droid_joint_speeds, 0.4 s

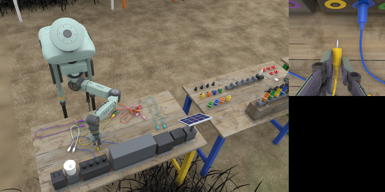R joints -47 91 75 96 -83 -97 -48, 803 3 885, 21 0 -98, 2 -100 0, 14. Torso joints 597. Base. Camera 1785 -180 2399, -62 33 -71, 40 91 7

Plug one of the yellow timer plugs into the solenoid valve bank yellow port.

[0.03, -0.01, 0.02, -0.06, 0.02, 0.01, 0.03, 1.00, 0.000, 0.000, 0.000, 0.000]
